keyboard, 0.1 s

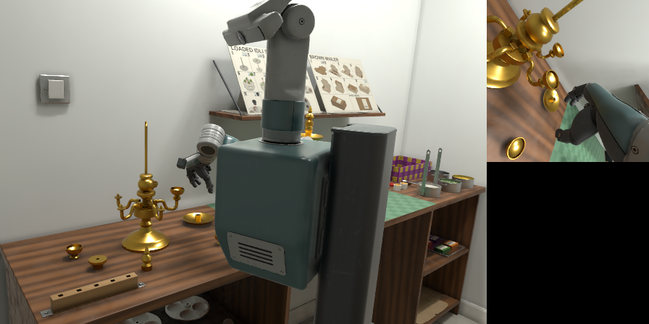R -114 348 1241, 26 90 34, -67 -9 74, 58, tips 15 10 124, 24 83 126, 6 83 125, -10 41 66, -21 39 59. Base. Camera 534, 1 21 98, 100 -5 0

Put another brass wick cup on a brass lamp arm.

> d11 f20 s6 k2 e3 j1
